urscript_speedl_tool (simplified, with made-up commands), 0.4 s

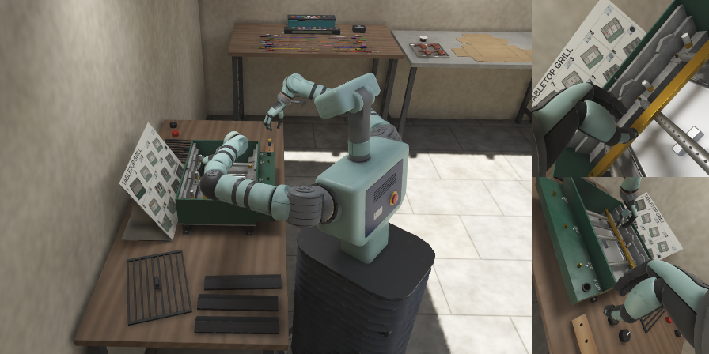R 46 965 1670, 0 100 0, -87 0 -49, 27, tips 12 20 104, 17 59 105, 3 59 105. L -211 1033 1412, -9 100 2, 99 9 -13, 26, tips 13 -20 105, 17 -58 105, 4 -58 105. Base. Camera 1176, 1 59 81, 100 -1 0

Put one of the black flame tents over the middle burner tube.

right: speedl(in_tool([0.001, 0.002, -0.001, 0.00, 0.00, 0.00]), a=5)
right: rq_move(170)
right: set_thumb([0.000, 0.000, 0.000])
right: set_index([0.000, 0.000, 0.000])
right: set_middle([0.000, 0.000, 0.000])
left: speedl(in_tool([-0.101, 0.036, -0.015, -0.01, 0.02, 0.26]), a=5)
left: rq_move(170)
left: set_thumb([0.000, 0.000, 0.000])
left: set_index([0.000, 0.000, 0.000])
left: set_middle([0.000, 0.000, 0.000])
set_base([0.000, 0.000, 0.000])
